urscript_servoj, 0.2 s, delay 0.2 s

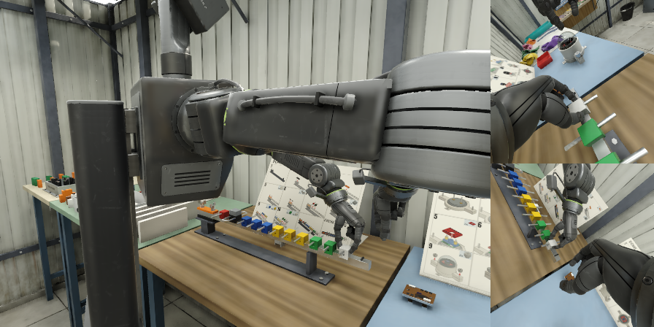R joints 101 83 -113 128 89 -43 -8, 414 -250 213, 0 0 -100, 64 77 0, 20, tips 12 17 105, 12 62 105, 6 36 62, -8 34 55, -18 33 49. L joints 78 12 -104 87 83 -36 11, 451 -123 111, -18 -6 -98, -37 93 1, 9, tips 16 -24 104, 18 -55 106, 5 -38 53, -9 -36 47, -18 -35 43. Torso joints 833. Base. Camera -86 -640 454, 42 89 -17, 90 -43 -1
servoj([1.7686, 1.4516, -1.9682, 2.2268, 1.5518, -0.7526, -0.1407]) # right
rq_move(193) # right
set_thumb([0.012, 0.017, 0.105]) # right
set_index([0.012, 0.062, 0.105]) # right
set_middle([0.006, 0.036, 0.062]) # right
set_ring([-0.008, 0.034, 0.055]) # right
set_little([-0.018, 0.033, 0.049]) # right
servoj([1.3683, 0.2167, -1.8152, 1.5245, 1.4489, -0.6248, 0.1901]) # left
rq_move(226) # left
set_thumb([0.016, -0.024, 0.104]) # left
set_index([0.018, -0.055, 0.106]) # left
set_middle([0.005, -0.038, 0.053]) # left
set_ring([-0.009, -0.036, 0.047]) # left
set_little([-0.018, -0.035, 0.043]) # left
set_torso([0.833])
set_base([0.000, 0.000, 0.0000])

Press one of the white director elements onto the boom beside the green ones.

servoj([1.7673, 1.4476, -1.9687, 2.2183, 1.5589, -0.7509, -0.1480]) # right
rq_move(194) # right
set_index([0.013, 0.061, 0.105]) # right
set_middle([0.006, 0.037, 0.062]) # right
servoj([1.3399, 0.2101, -1.8248, 1.5026, 1.4416, -0.6108, 0.1717]) # left
rq_move(255) # left
set_thumb([0.019, -0.065, 0.079]) # left
set_index([0.023, -0.011, 0.074]) # left
set_base([0.000, 0.000, -0.0001])
